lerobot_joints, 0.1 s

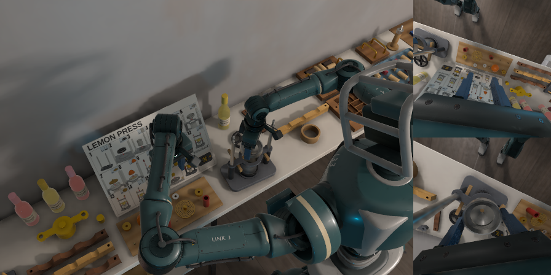R joints 83 5 -97 84 84 -83 43, 433 49 170, 0 -1 -100, -60 80 -1, 79. L joints 123 73 -113 110 102 -94 41, 401 360 331, 1 0 -100, -8 100 0, 40. Torso joints 483. Base. Camera -160 587 1321, 50 -30 -81, -53 -85 -1
{"right_j1.pos": 83.4, "right_j2.pos": 5.2, "right_j3.pos": -96.5, "right_j4.pos": 83.8, "right_j5.pos": 83.9, "right_j6.pos": -82.6, "right_j7.pos": 42.8, "right_grip.pos": 72, "left_j1.pos": 123.1, "left_j2.pos": 72.8, "left_j3.pos": -113.4, "left_j4.pos": 110.1, "left_j5.pos": 101.6, "left_j6.pos": -94.3, "left_j7.pos": 40.6, "left_grip.pos": 36, "t1.pos": 482.9, "forward.pos": 0.0, "left.pos": 0.0, "turn_left.pos": 0.0}

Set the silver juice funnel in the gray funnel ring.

{"right_j1.pos": 83.2, "right_j2.pos": 5.2, "right_j3.pos": -96.7, "right_j4.pos": 83.7, "right_j5.pos": 83.7, "right_j6.pos": -82.5, "right_j7.pos": 42.7, "right_grip.pos": 62, "left_j1.pos": 123.1, "left_j2.pos": 72.8, "left_j3.pos": -113.4, "left_j4.pos": 110.1, "left_j5.pos": 101.6, "left_j6.pos": -94.3, "left_j7.pos": 40.6, "left_grip.pos": 36, "t1.pos": 482.9, "forward.pos": 0.0, "left.pos": 0.2, "turn_left.pos": 0.0}
